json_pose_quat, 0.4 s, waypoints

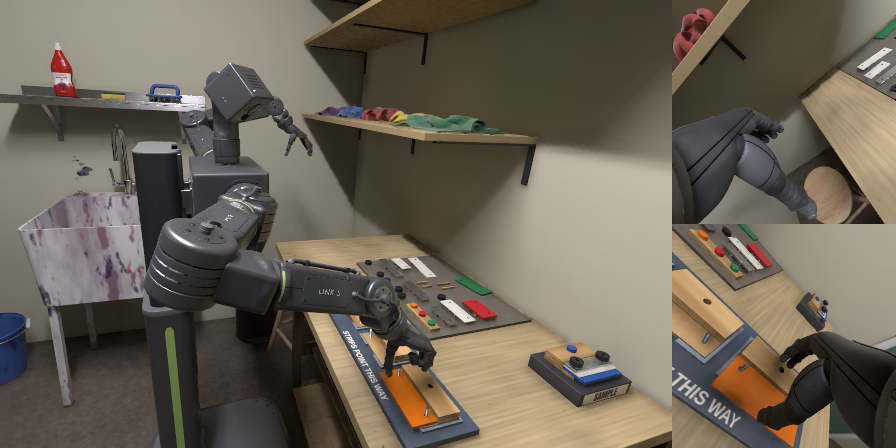R 320 -472 82, 2 -5 -100, 100 -6 2, 61, tips 13 2 104, 20 76 105, 6 76 105, -8 34 55, -19 34 49. L 378 448 373, 0 0 -100, -100 0 0, 81, tips 13 10 103, 18 -89 104, 3 -90 105, -11 -90 102, -24 -88 86. Base. Camera -57 -939 559, 39 87 -31, 92 -39 6
{"right": {"position": [0.320, -0.472, 0.082], "rotation": [0.023, 0.728, 0.685, -0.011], "gripper": 0.061, "thumb": [0.013, 0.002, 0.104], "index": [0.020, 0.076, 0.105], "middle": [0.006, 0.076, 0.105], "ring": [-0.008, 0.034, 0.055], "little": [-0.019, 0.034, 0.049]}, "left": {"position": [0.378, 0.448, 0.373], "rotation": [0.001, 0.707, -0.707, 0.000], "gripper": 0.081, "thumb": [0.013, 0.010, 0.103], "index": [0.018, -0.089, 0.104], "middle": [0.003, -0.090, 0.105], "ring": [-0.011, -0.090, 0.102], "little": [-0.024, -0.088, 0.086]}, "base": [0.000, 0.000, 0.000]}

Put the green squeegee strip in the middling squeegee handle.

{"right": {"position": [0.320, -0.472, 0.102], "rotation": [0.022, 0.728, 0.685, -0.010], "thumb": [0.013, 0.001, 0.104], "index": [0.020, 0.075, 0.105], "little": [-0.018, 0.034, 0.049]}, "left": {"position": [0.378, 0.448, 0.372]}}
